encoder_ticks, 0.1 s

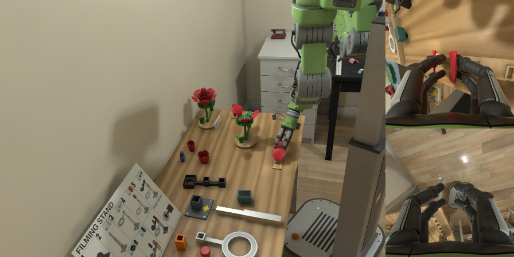R joints 56 -32 80 62 125 141 -121, 282 -496 262, 0 0 -100, -99 -17 0, 18, tips 18 -17 147, 18 17 147, -18 17 147, -18 -17 147. L joints -56 -29 67 25 117 120 -53, 254 103 54, 1 64 -77, 31 -73 -61, 15, tips 18 15 147, 18 -16 147, -18 -16 146, -18 16 147. Torso joints 848. Base. Camera -434 1219 1094, 63 -54 -56, -71 -69 -14
2684,1683,2958,2751,3468,3656,674,18,18,-17,147,18,17,147,-18,17,147,-18,-17,147,1410,1717,2812,2335,3384,3415,1444,15,18,15,147,18,-16,147,-18,-16,146,-18,16,147,848,0,0,2048

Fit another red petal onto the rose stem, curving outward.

2684,1683,2958,2751,3468,3656,674,18,18,-17,147,18,17,147,-18,17,146,-18,-17,147,1411,1713,2805,2341,3390,3405,1451,6,18,10,147,18,-10,147,-18,-13,146,-18,11,147,848,0,0,2048
